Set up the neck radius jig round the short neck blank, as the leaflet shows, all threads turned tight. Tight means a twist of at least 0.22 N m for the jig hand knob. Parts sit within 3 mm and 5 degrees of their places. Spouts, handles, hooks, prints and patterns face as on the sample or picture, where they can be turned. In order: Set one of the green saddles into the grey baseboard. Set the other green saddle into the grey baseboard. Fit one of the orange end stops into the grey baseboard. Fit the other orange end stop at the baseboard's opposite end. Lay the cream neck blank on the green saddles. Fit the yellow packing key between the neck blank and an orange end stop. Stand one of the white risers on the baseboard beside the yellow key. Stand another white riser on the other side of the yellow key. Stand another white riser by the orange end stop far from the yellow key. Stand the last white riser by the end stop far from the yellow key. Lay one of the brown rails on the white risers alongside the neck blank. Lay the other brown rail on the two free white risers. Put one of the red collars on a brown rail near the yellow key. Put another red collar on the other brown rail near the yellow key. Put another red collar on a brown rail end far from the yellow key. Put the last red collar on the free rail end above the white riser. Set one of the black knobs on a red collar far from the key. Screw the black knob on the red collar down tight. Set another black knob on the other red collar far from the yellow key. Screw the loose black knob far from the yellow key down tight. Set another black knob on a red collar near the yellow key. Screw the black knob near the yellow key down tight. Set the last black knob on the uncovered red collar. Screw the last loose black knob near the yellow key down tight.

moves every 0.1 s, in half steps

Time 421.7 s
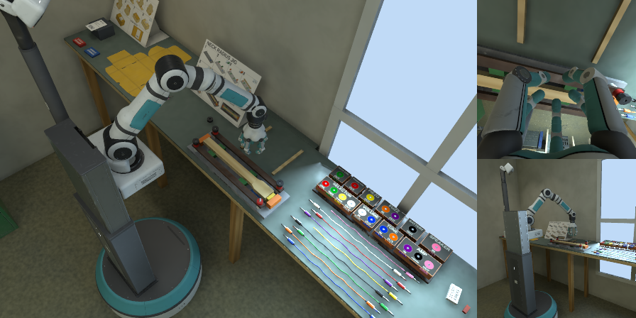C550 R526822535500600499514499401044t500470646i528491646m518524646r482524646l471491646e450698507

R434498583502426502500
R434498583502426500500
R434498583500426500500
R434498583500428500500
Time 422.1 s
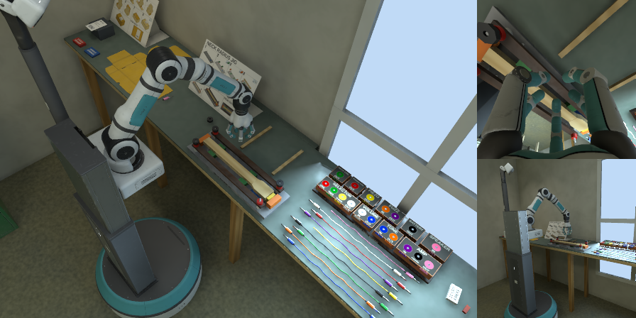C550 R512822554500600499566499425044t500470646i528491646m518524646r482524646l471491646e443695514

R436498583500430502500
R435498581500432502500
R435498581502436502500
R434498583502440502500
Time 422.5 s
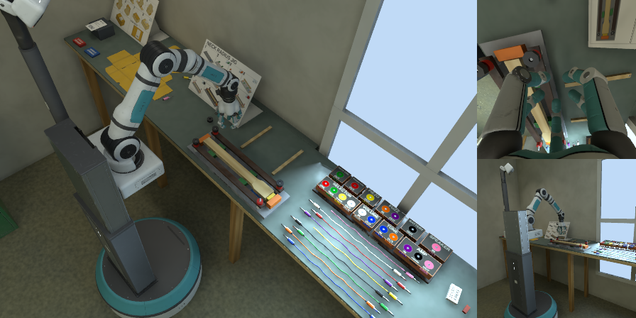C550 R499822571500600499593500463044t500470646i528491646m518524646r482524646l471491646e437695521

R434500583502444500500
R436500583502452500500
R437504581500460502500
R441524576500472502500
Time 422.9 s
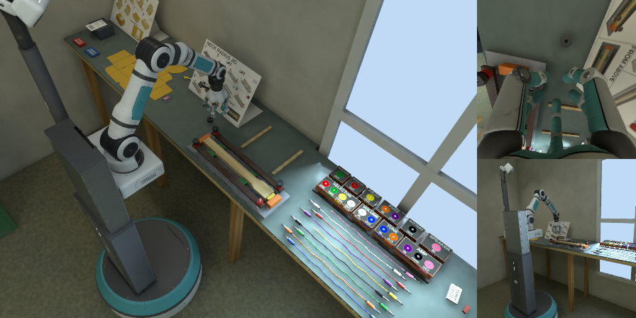C550 R483822592500600500600500506044t500470646i528491646m518524646r482524646l471491646e432697530

R445546567502486500500
R460568548
R477578529
R490566512
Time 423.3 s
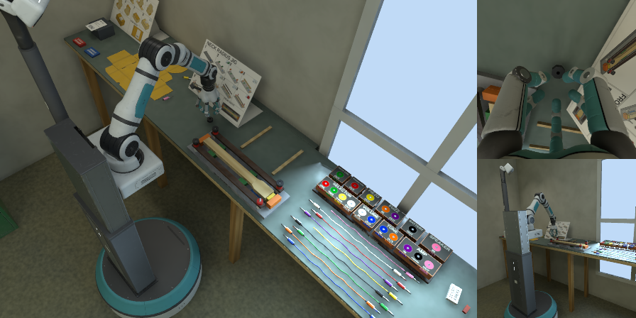C550 R474837604500600500599500513044t500470646i528491646m518524646r482524646l471491646e432705541

R498546500
R499522496
hold
hold
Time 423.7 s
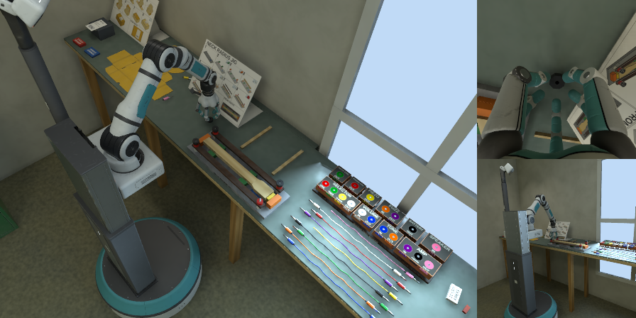C550 R474843605500600500599500512044t500470646i528491646m518524646r482524646l471491646e434709543

hold
hold
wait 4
R503498495
hold
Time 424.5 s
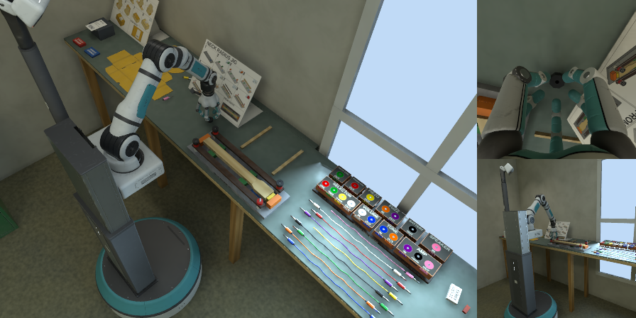C550 R474843604500600500599500512044t500470646i528491646m518524646r482524646l471491646e434709543

hold
hold
R502516498
R504534497
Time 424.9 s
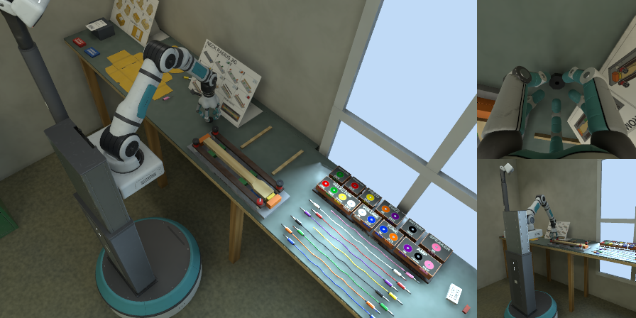C550 R474845604500600500599500512044t500470646i528491646m518524646r482524646l471491646e435709544

R504538497
R502532498
R499518496
R499502496500498500500
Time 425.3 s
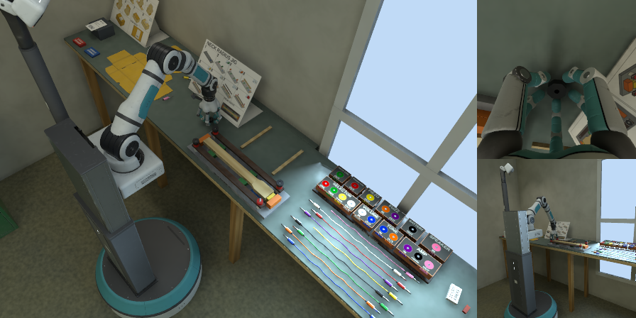C550 R475852604500600500599500513044t500470646i528491646m518524646r482524646l471491646e436714546

hold
R500498498500500500500
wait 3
Rt500503500i497501500m498498500r502498500l502501500
Rt500505500i496502500m497497500r502497500l505502500
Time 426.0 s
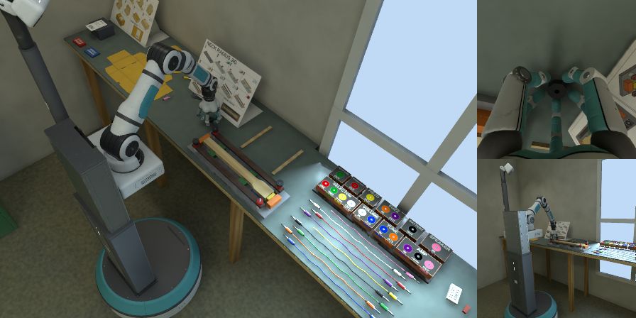C550 R474852604500600500599500513042t500471646i528491646m517524646r483523646l472491646e436714546

Ri496502500m497497500l504501500
Rt500505500i495502500m497496500r502497500l504501500
Rt500505500i495501500m497496500r502497500l504501500
Ri496501500r502497500
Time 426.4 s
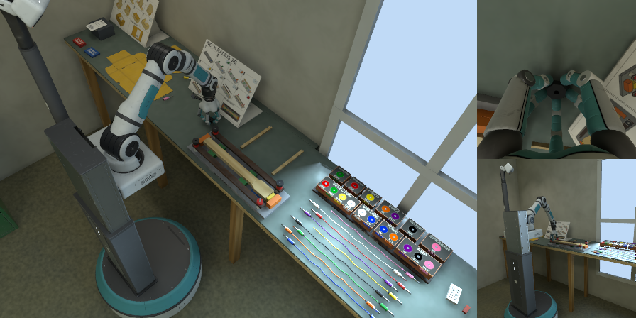C550 R474852604500600500599500513033t500476647i523493647m514520646r485521646l476492646e436714546

Rt500501500i499500500m500499500r501499500l501500500
Rt500505497i491503495m495493496r505494496l508502496
Rt500511494i483505491m490486491r509487492l516505492
Rt500513493i481506489m488484489r511485490l518506490
Rt500513493i480506489m488484489r511485490l519506489
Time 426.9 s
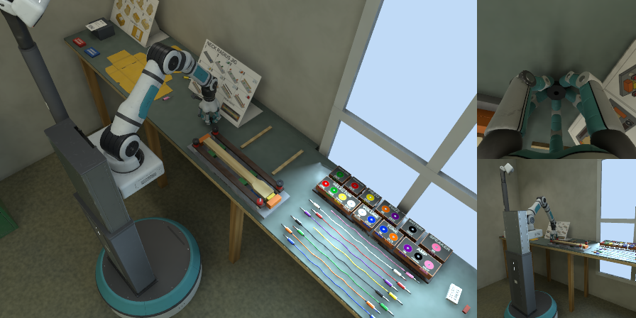C550 R474852604500600500599500513027t500479645i520494646m513517645r487518645l478493645e436714546

Rt500514492i479506488m488484489r512484489l520506488
R502486498l521506488
R502468498m488484488
R501444496500496500500
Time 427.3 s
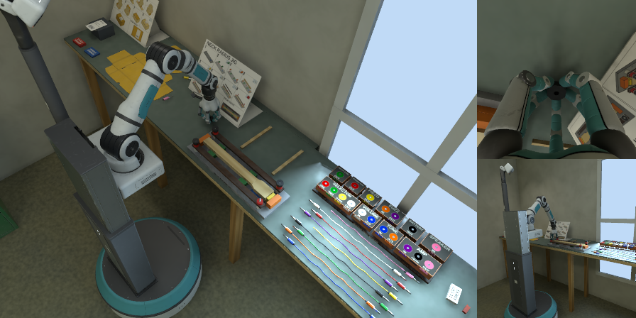C550 R475849604500600500599500513026t500480645i520494645m513517645r487517645l479493645e436712545

R501418492500488500500
R507404480500480500500
R518406462500470500500
R528422440500462500500
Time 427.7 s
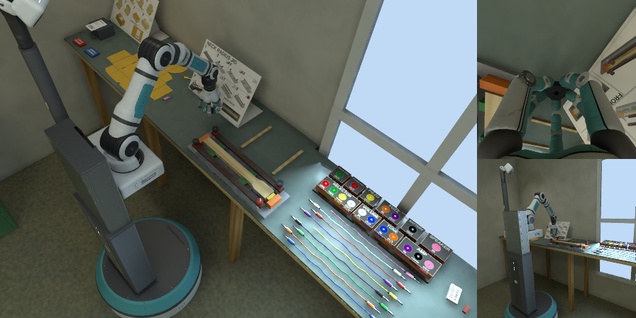C550 R476830600501600500596499528026t500480645i520494645m512517645r487517645l479493645e432701536

R536446420500456502500
R540468409498452502500
R544486405498448500500
R545496402500446498500i479504488m487484489
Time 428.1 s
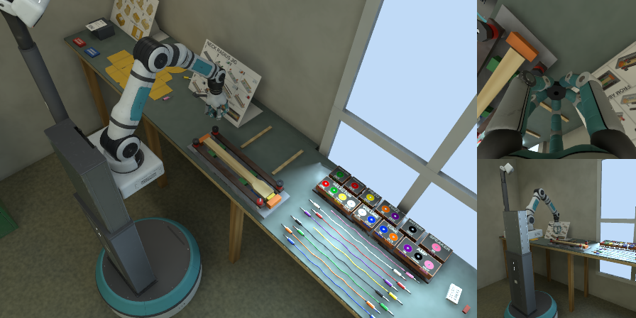C550 R484822584500600500583500556026t500480645i520494645m512517645r487517645l479493645e432694524

R545498400500444498500
R545498400498440500500
R545498400498438500500
R545500400500436500500
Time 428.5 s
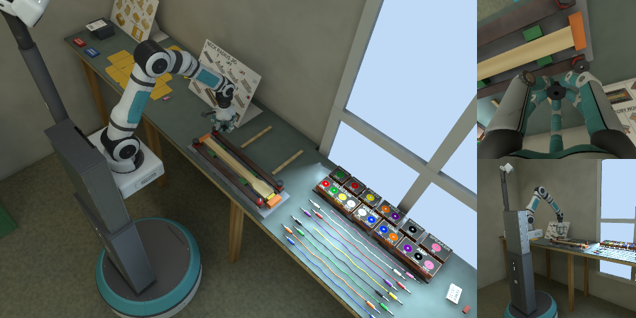C550 R495822559500600500545500589026t500480645i520494645m512517645r487517645l479493645e434691514

R545498400500436498500
R545498402500436498500
R545498402498434498500
R545498402498434498500
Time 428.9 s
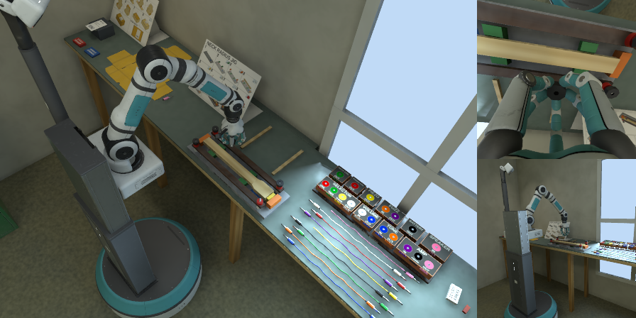C550 R504822540500600501504499600026t500480645i520494645m512517645r487517645l479493645e438690506

R543498403498436500500
R543498403500438500500
R545500402500440498500
R543500401498444498500
